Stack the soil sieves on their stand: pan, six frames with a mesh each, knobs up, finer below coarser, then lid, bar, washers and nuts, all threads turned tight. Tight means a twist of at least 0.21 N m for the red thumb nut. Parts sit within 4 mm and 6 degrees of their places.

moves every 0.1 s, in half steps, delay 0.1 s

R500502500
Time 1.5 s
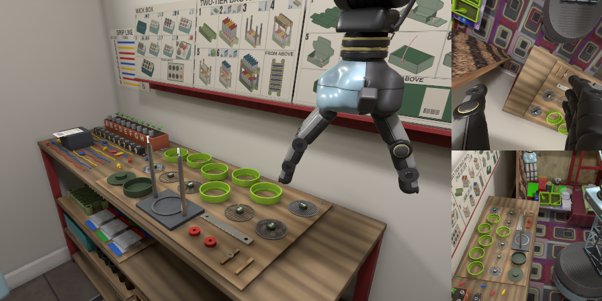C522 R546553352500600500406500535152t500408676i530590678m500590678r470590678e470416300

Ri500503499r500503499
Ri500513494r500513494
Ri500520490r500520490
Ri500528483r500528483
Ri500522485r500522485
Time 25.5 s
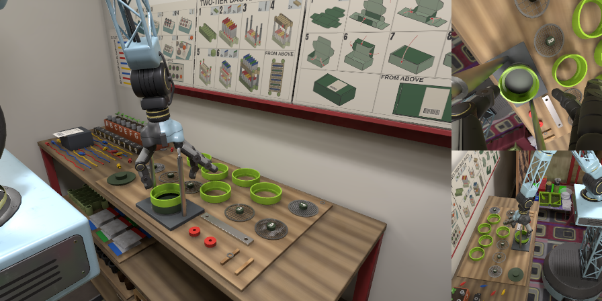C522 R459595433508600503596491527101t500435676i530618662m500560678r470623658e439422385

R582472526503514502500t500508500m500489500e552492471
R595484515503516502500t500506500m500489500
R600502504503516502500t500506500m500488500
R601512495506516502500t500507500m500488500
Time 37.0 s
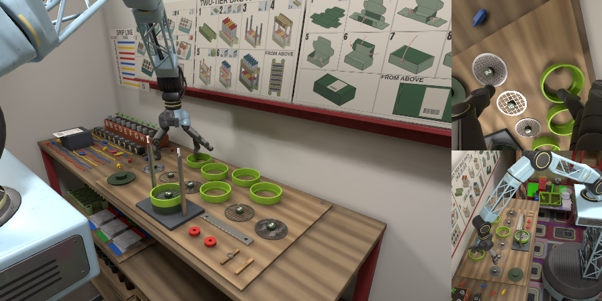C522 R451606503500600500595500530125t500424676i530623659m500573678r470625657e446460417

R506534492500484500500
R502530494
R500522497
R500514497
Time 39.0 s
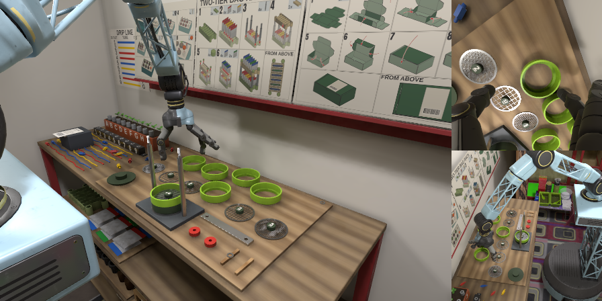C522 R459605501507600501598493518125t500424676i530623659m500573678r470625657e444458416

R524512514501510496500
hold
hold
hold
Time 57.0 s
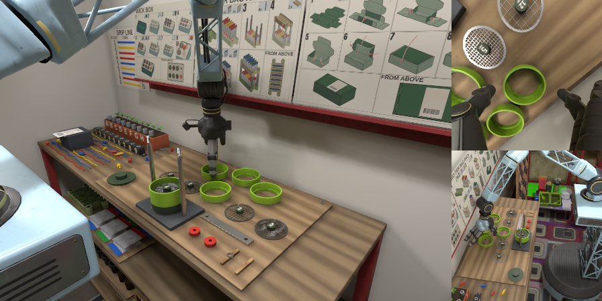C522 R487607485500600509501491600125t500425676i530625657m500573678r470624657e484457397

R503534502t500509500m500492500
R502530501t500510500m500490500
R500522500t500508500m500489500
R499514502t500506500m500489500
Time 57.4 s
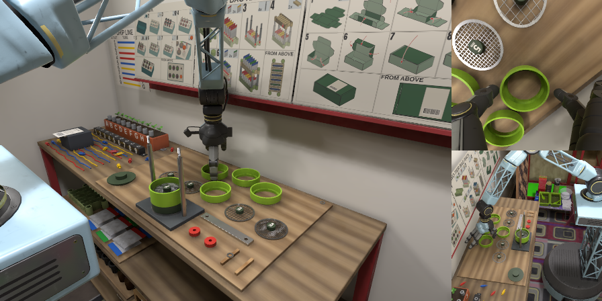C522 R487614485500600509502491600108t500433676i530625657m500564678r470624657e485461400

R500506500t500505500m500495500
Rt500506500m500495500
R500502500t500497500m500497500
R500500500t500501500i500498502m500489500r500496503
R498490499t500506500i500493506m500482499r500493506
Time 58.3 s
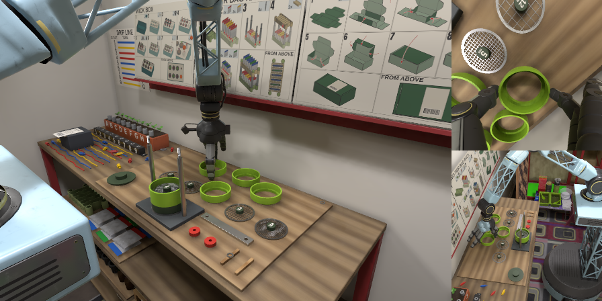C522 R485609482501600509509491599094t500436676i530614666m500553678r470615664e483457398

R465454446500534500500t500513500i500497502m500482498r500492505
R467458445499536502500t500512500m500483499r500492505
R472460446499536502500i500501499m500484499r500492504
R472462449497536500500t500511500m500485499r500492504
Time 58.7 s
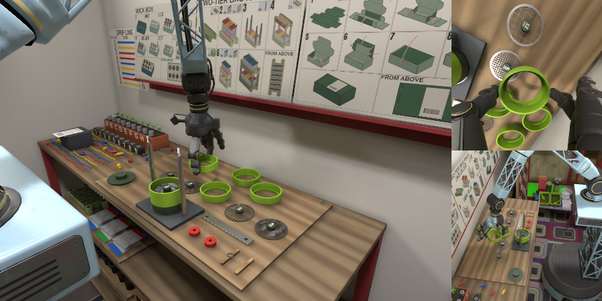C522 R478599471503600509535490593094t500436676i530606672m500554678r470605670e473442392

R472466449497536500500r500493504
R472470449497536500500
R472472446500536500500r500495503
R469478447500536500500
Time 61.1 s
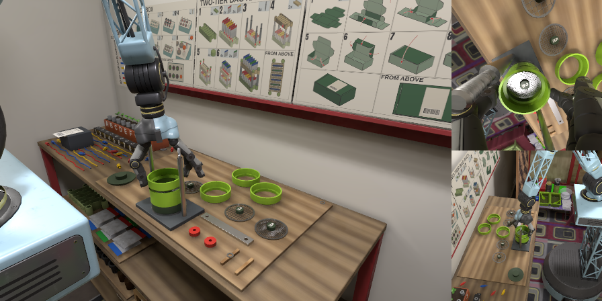C522 R455593430508600502595492529094t500436676i530603674m500554678r470595676e439419382

R500512500
R500508500
R501504498
hold
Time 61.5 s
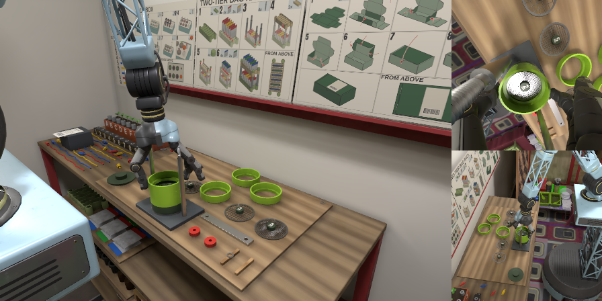C522 R455595430508600502595492529094t500436676i530603674m500554678r470595676e439421384

hold
hold
R500504500t500505500i500503498m500492499
Rt500499500i500501500m500499500
Rm500501500
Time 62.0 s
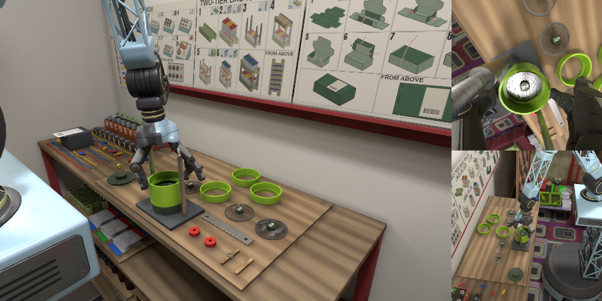C522 R455595430508600502595492529095t500436676i530602674m500555678r470595676e439421384

R500502500
R500490500i500501500
R500476500m500501500r500502499
R500464500t500497500i500503498m500506500r500505497
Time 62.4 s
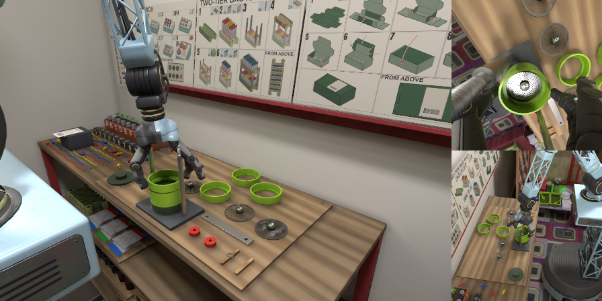C522 R455594430508600502595491529098t500435676i530604673m500556678r470595676e439420383

R500462500t500494500i500509494m500512500r500516491
R500476500t500495500i500516489m500510500r500520488
Rt500499500i500513491m500505500r500519488
Rt500502500i500507495r500514490
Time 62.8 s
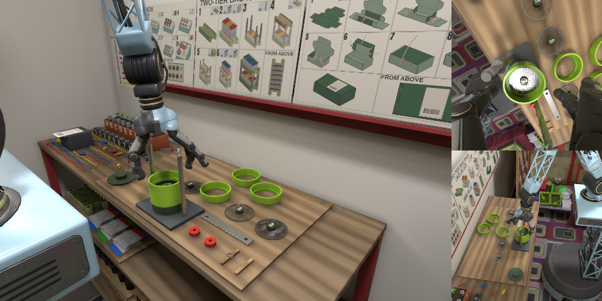C522 R455587430508600503595491529113t500430676i530613667m500566678r470612667e438416377

Ri500505496r500509493
R501502498t500501500i500505495r500506495
R502500497t500499500i500508493m500499500
R509490487500498500500t500502500m500495500
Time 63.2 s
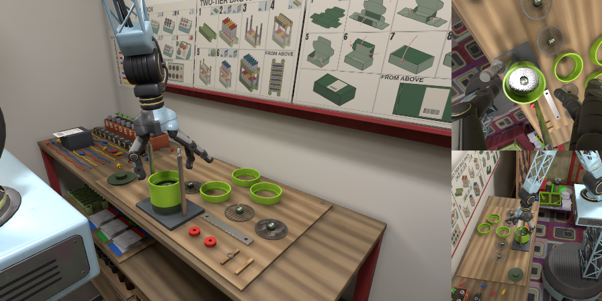C522 R455587430508600502595491529111t500432676i530618663m500567678r470623658e439416377

R520478475500496500500t500505500m500492500
R539470459500494503500t500509500m500490500
R554470447499492504500t500510500m500489500
R573490441498492503500t500509500m500488500
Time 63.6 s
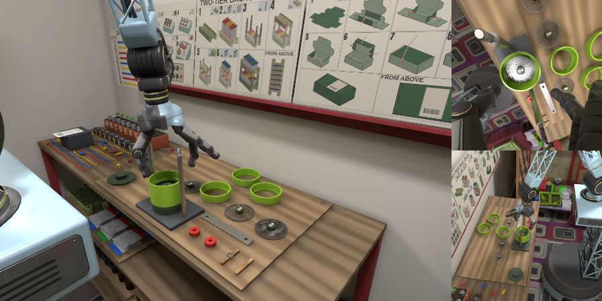C522 R461582423507600503594492533097t500437676i530623658m500558678r470624657e441412370

R584512446498492503500t500507500m500488500
R589532457t500506500m500488500
R590542465499498502500t500507500m500489500
R590546473499498502500t500508500m500488500
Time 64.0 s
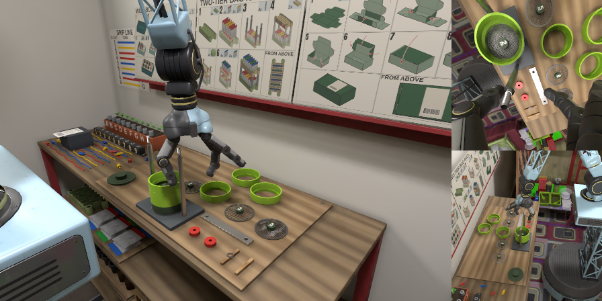C522 R479585413505600502593495537075t500445676i530623658m500544678r470624657e454412364

R592546476499498502500t500509500m500488500
R594546480499498502500t500510500m500488500
R594548485499498502500t500511500m500488500
R594550488499500502500t500512500m500495500
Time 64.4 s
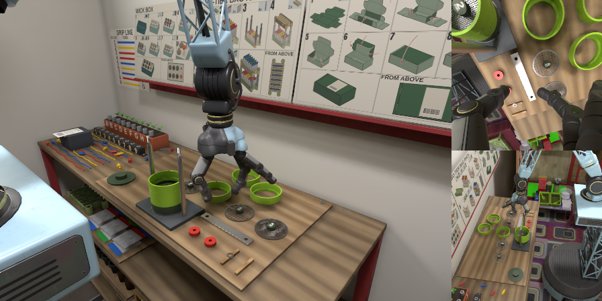C522 R499595408503600501592497539051t500455676i530623658m500530678r470624657e471420365

R594550488499500502500t500512500m500494500
R591548488t500513500m500496500
R583544490502500501500t500513500
R566536493t500503499i500501499m500494499e556536483
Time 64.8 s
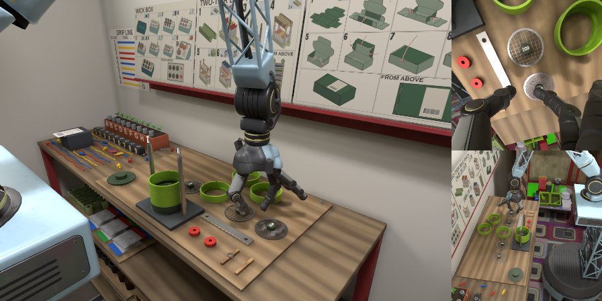C522 R519605406501600500592499539031t500469676i530623658m500523678r470624657e488431365

R549526496500500500500t500508497i500498501m500486495r500495504
R527514497t500503500i500501498m500501500r500501500
R507506500t500505499i500502498m500498499r500500501
Rt500501501i500503497m500507502r500503498
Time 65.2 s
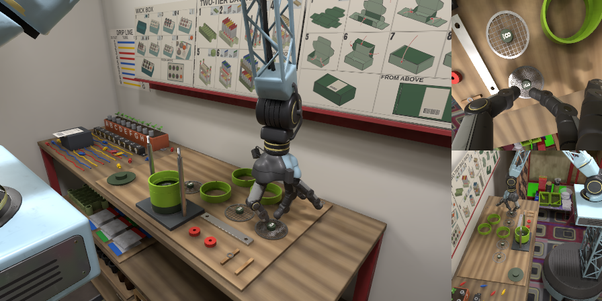C522 R528610405500600500592500540018t500476675i530619662m500517677r470624658e498437363

hold
R500504500i500505495m500501502
R500512503t500504501m500497501
R501522506i500507494m500496500
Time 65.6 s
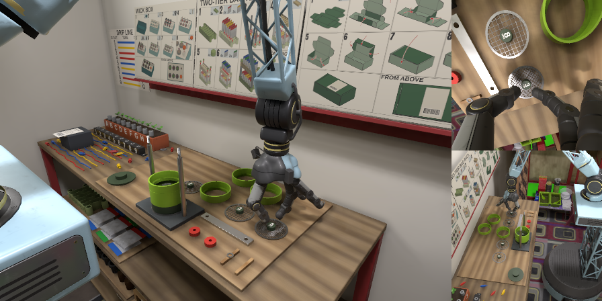C522 R528610405500600500592500540020t500476676i530618663m500520678r470625657e498437363

R502524504t500505500m500494500
R502518501t500506500m500495500
Rt500506500m500495500
R498504499t500506500m500494500
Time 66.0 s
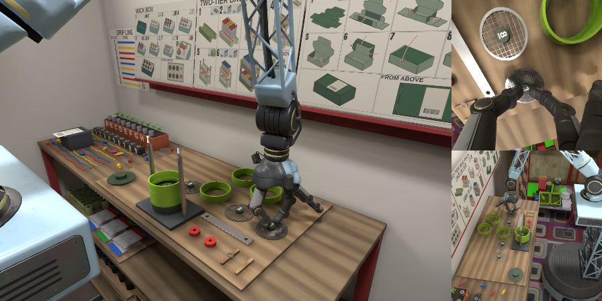C522 R528614405500600500592500540008t500482676i530623658m500514678r470625657e499440366

Rt500506500m500494500
Rt500506500
Rt500502499m500497498
Rt500505497i500499501m500490495r500498501
Rt500510495i500495504m500482491r500495505
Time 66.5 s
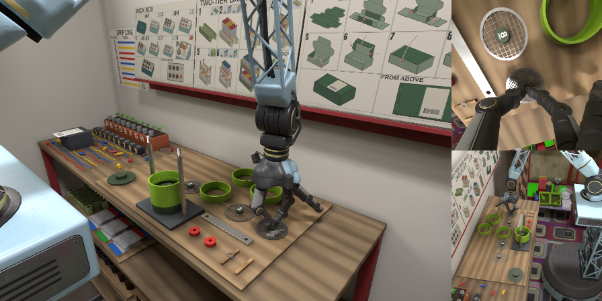C522 R528613405500600500592500540000t500488676i530624658m500511679r470625657e499440366

Rt500514493i500491507m500476488r500493506
Ri500492507r500492506
R500504500i500492506r500492506
Ri500492506r500492506
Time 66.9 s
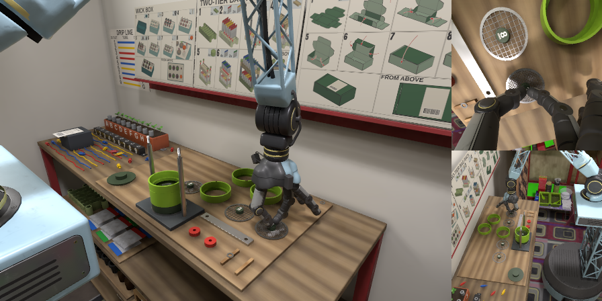C522 R528614405500600500592500539000t500487676i530616665m500511678r470616664e499440366

R500502500i500492505r500492505
R497490500i500492505r500492505
R495476504r500492505
R480458515i500494503r500492505
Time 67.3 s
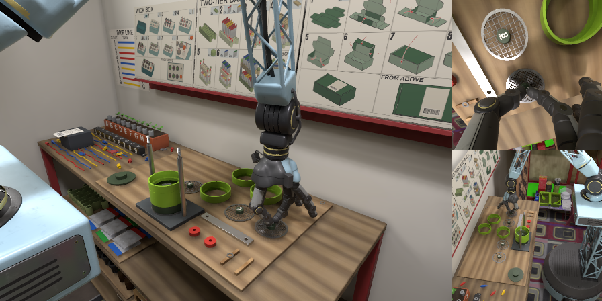C522 R528612406500600500592500540000t500487676i530606671m500511678r470607670e499440365

R463448528r500492504
R444444541i500495502r500495502
R431446550499502502500i500495502r500497501
R426448553i500495502r500496501
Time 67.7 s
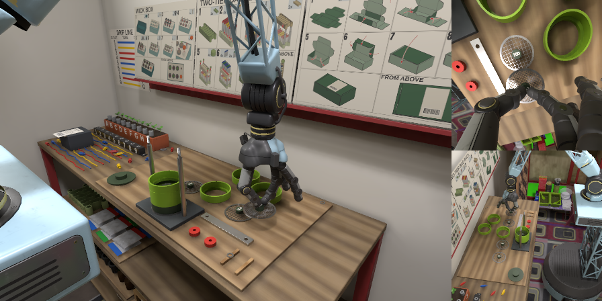C522 R519600412500600501592499539000t500487676i530600674m500511678r470598675e490432365

R425450552
R421454550e443466504
R418460548e444470503
R416464546e443474504
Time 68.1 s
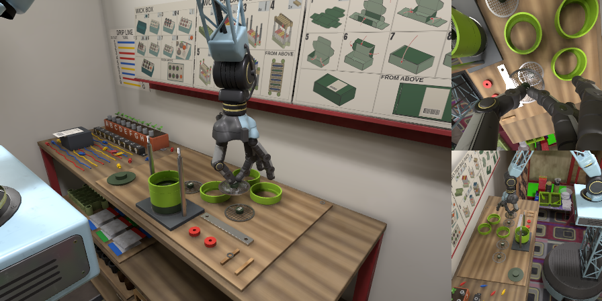C522 R502589424500600500592500539000t500487676i530596676m500511678r470594676e477424367

R412466546e442474506
R408472538e444476507
R405480528e445478505
R404492516e449482503
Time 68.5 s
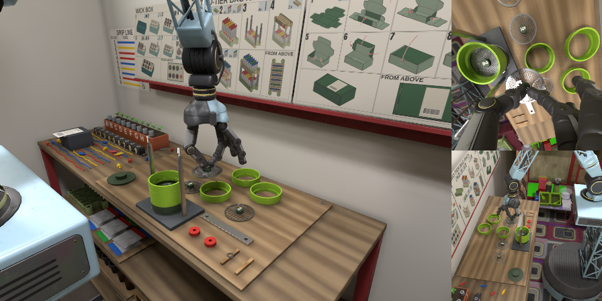C522 R482582432500600500592500539000t500487676i530596676m500511678r470594676e464419370

R406498505e452484503
R412506493e457486502
R422512487e463490501
R438512484e471492499
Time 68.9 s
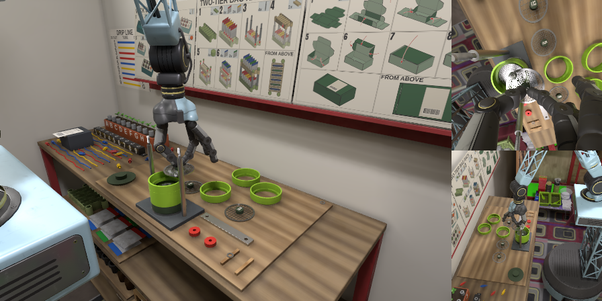C522 R462582432500600500592500539000t500487676i530596676m500511678r470594676e453416372

R457508485500498500500
R478506490
hold
hold
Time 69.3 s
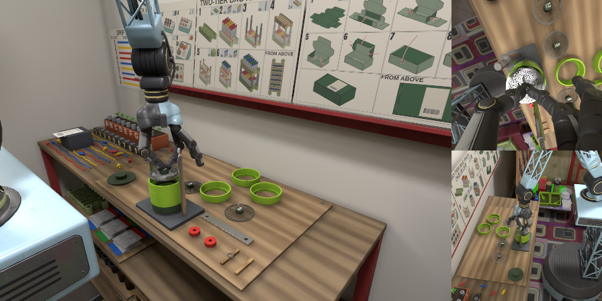C522 R454584430501600500592499539000t500487676i530596676m500511678r470594676e448415372

hold
R500506503
R502512504
R502516504
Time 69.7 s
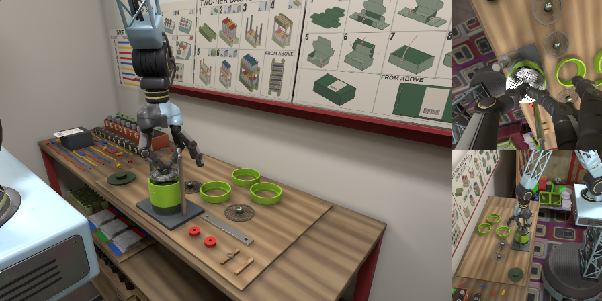C522 R455584430500600500592500539000t500487676i530596676m500511678r470594676e448415373

R502518501
R500524500
R500528500
R503524500
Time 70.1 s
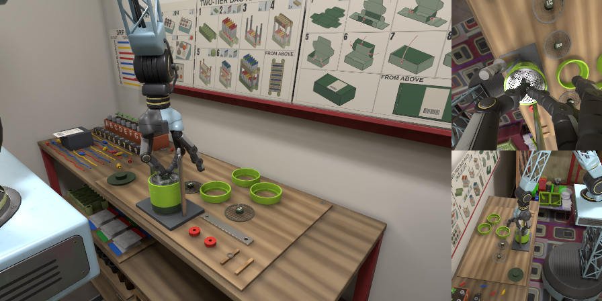C522 R455589431500600500592500540000t500487676i530596676m500511678r470594676e449418376

R503518500
R501512498
R500508500
hold
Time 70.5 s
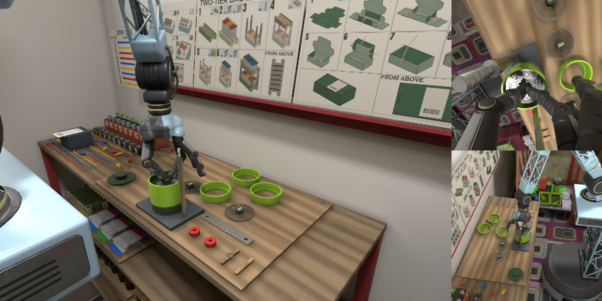C522 R455592431500600500592500539000t500487676i530596676m500511678r470594676e450420379

hold
R501502498
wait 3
R500504500t500512494i500502499m500480490r500503499
Rt500503497i500513493m500492495r500512494
Rt500493500i500525485m500506499r500522488
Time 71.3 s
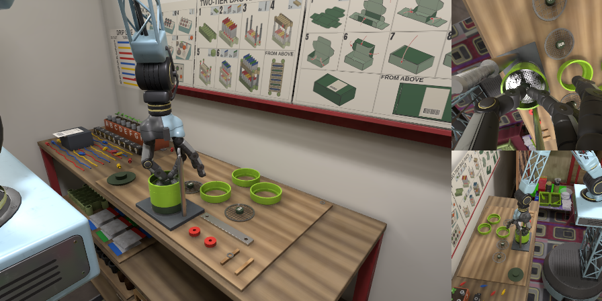C522 R455592430500600500592500539000t500487676i530597675m500511678r470596675e450420379

R500502500t500489500i500520487m500511500r500521487
R500494500t500488501i500515488m500513501r500516489
R500484500i500508493m500508501r500511491
R498478499t500497500m500503500
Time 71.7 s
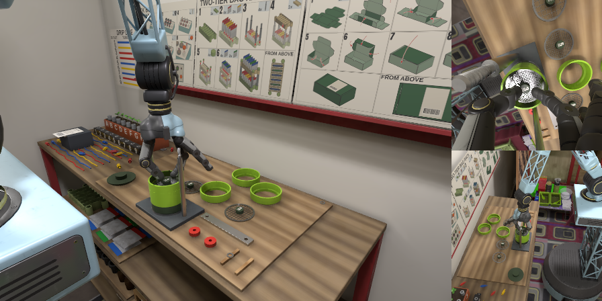C522 R455591431500600500592500539020t500477676i530620660m500521678r470619662e450420379

R498478499
R500486500
hold
hold
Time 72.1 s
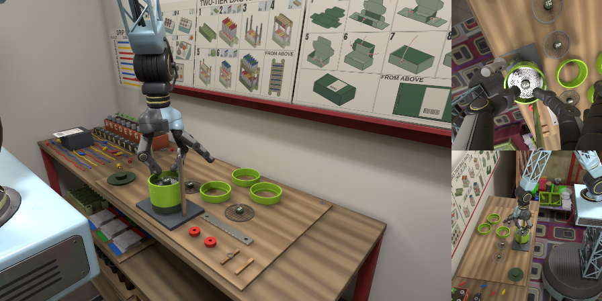C522 R455587430500600500592500539023t500476676i530624657m500522678r470624657e449417375

hold
R513488502500504500500t500498500m500502500
R528472502500508500500t500494500m500506500
R548460504501510498500t500491500m500509500
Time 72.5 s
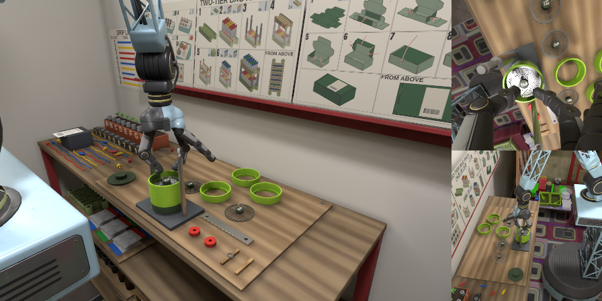C522 R457585431500600500593500538024t500475676i530624657m500523678r470624657e449417374

R566460510501514498500t500489500m500511500
R583480514501516498500t500488500m500511500
R593504516501518496500t500488500m500512500
R595526518501516496500t500488500m500512500
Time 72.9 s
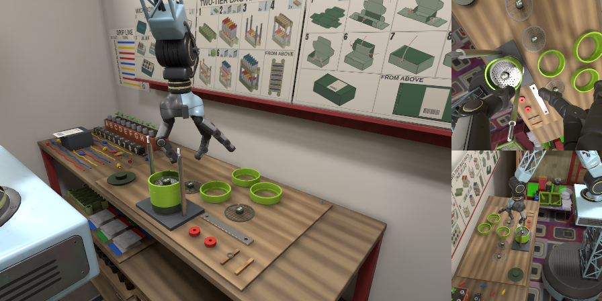C522 R472579433502600501596498527049t500463676i530624657m500535678r470624657e452415369

R592540518501514496500t500488500m500512500
R592546518501514496500t500488500m500512500e551540531
R591548517501514496500t500487500m500512500e553542529
R589548519502512497500t500487500m500511500e547542530
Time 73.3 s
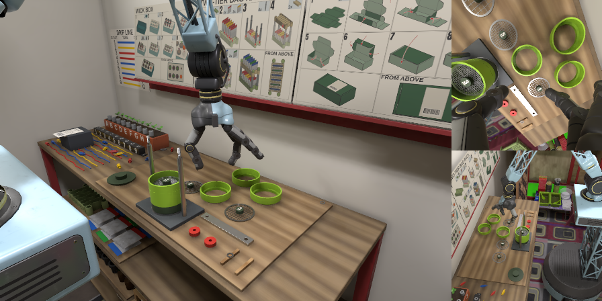C522 R493587437504600500599496516076t500450676i530624657m500549678r470624657e462422375

R588550517502512497500t500487500m500511500e543544530
R588550517501512496500t500487500m500511500e543548530
R588550517501512496500t500487500m500512500
R583550517502512494500t500486500m500512500
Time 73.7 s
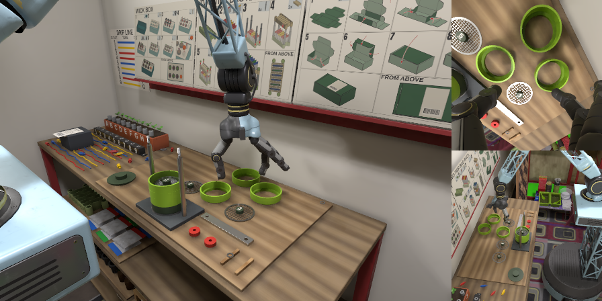C522 R512597441506600500600494507104t500435676i530624657m500563678r470624657e474433382

R577548515502512494500
R561538514502510497500
R545528509501506498500
R524514504t500500499
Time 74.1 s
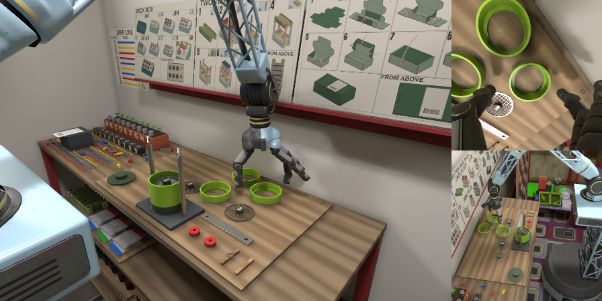C522 R527606444508600500600492499125t500424676i530624657m500573678r470624657e482444388

hold
hold
R500502500501500498500
hold
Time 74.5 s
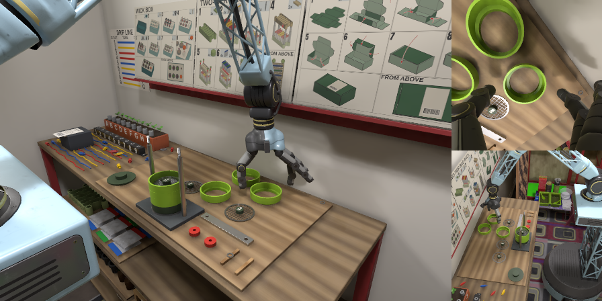C522 R529607445508600500600492499124t500425675i530624657m500573678r470624657e484446389

R500504500t500502501m500499500
R500514500t500506501m500496500
R502528501t500509501m500492500
R503534502t500511500m500490500
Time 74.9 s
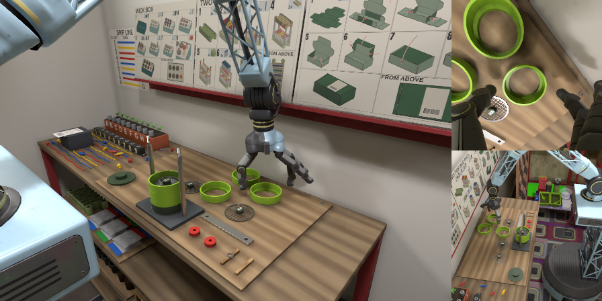C522 R529609445509600500600491499119t500428676i530624657m500571678r470624657e484447389

R502532501m500489500
R500522500t500506500m500489500
R500516500t500505500m500496500
Rt500506500m500495500
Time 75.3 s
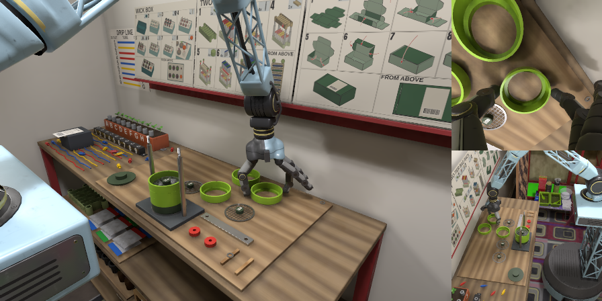C522 R530614445509600500600491499098t500436676i530624657m500558678r470624657e485451392

Rt500497500
Rt500501501i500496504m500489500r500496504
R498500499t500506501i500493506m500482499r500493506
R497488498t500510501i500493506m500483499r500493506
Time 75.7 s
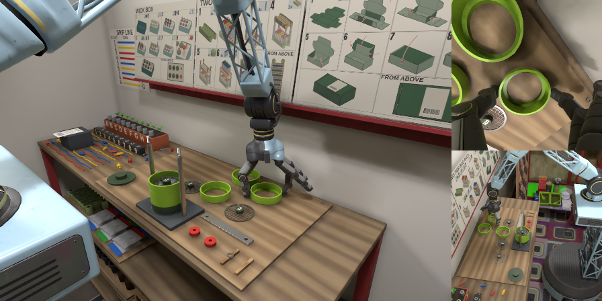C522 R530615445508600500600492499096t500435676i530623658m500555678r470623658e485451392

R488474496t500516499i500492506m500481498r500492506
R462462491500496500500i500492506r500492506
R438454488500492500500i500492506r500492506
R420448485500490500500t500513500i500492505r500492505
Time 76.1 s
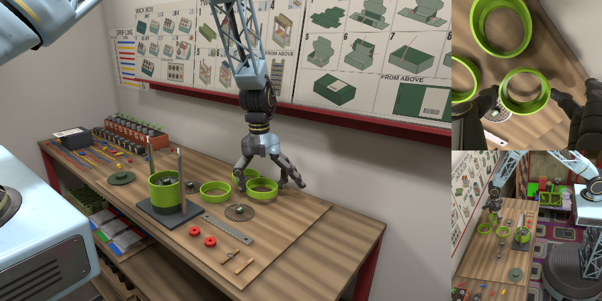C522 R524608444508600500600492501093t500437676i530613666m500554678r470613666e482446390

R412444487500490500500t500512500i500492505m500482498r500492505
R409440490500490500500t500511500i500492505m500483499r500492505
R409438495497488500500t500510500i500492505m500484499r500492504e441438466
R407442494497488500500
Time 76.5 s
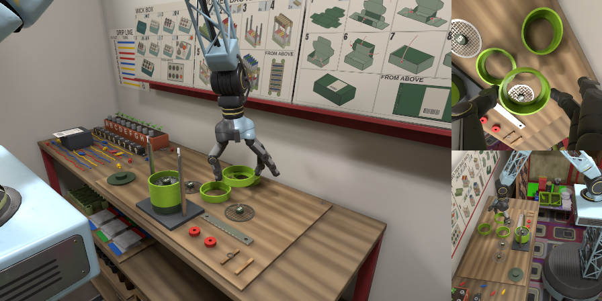C522 R505595441509600502599490508094t500437676i530604672m500554678r470604672e469433385

R405448492499490502500i500497501m500485499
R401454492499488502500t500510500i500499500r500496502
R399462488499488502500i500499500r500496502
R396476481499488502500i500497501
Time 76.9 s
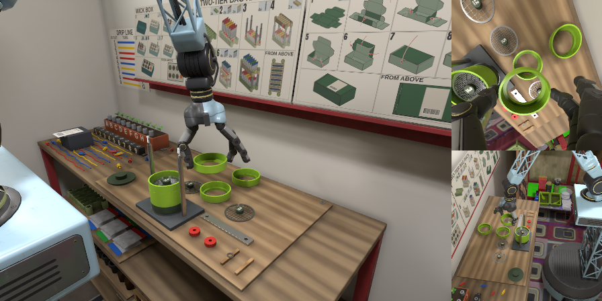C522 R484584439509600502598491517094t500437676i530599675m500554678r470597675e456421378

R398488475499488502500t500513500m500480498
R407498472499488502500t500514500i500497501m500479498
R420506471499490502500i500498501
R437508475499492502500t500515500
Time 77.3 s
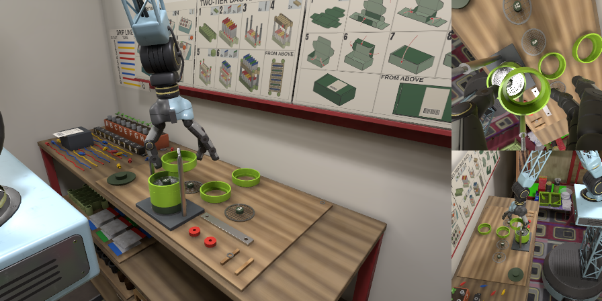C522 R463581434509600503596491526094t500437676i530595676m500554678r470595676e443415374

R455506481499494502500
R476504488
hold
hold
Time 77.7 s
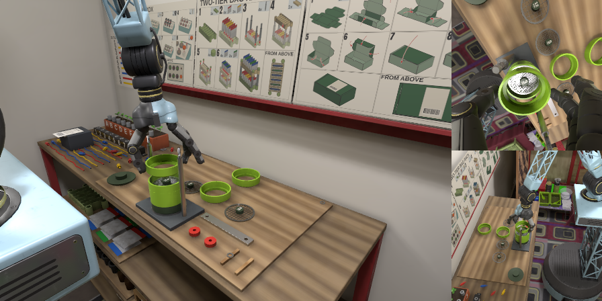C522 R455582430508600503595491529094t500437676i530595676m500554678r470595676e438413373

hold
R499512502500500497500
R500524503496500495500
R499530504
